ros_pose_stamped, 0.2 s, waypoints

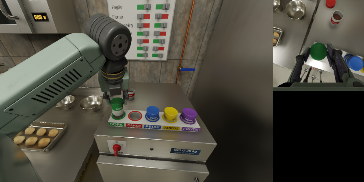R 460 305 111, 28 31 -91, 74 -68 -1, 52. Base. Camera 231 51 343, 71 49 -50, 56 -83 0
pose: {position: {x: 0.4602, y: 0.3046, z: 0.1112}, orientation: {x: -0.895, y: -0.391, z: -0.195, w: 0.088}}
gripper: {position: 0.0517}
base: {forward: 0.0000, left: 0.0000, turn_left: 0.000}

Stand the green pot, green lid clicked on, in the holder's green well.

pose: {position: {x: 0.4602, y: 0.3046, z: 0.1072}, orientation: {x: -0.895, y: -0.392, z: -0.195, w: 0.088}}
gripper: {position: 0.0425}
base: {forward: -0.0002, left: -0.0001, turn_left: 0.000}
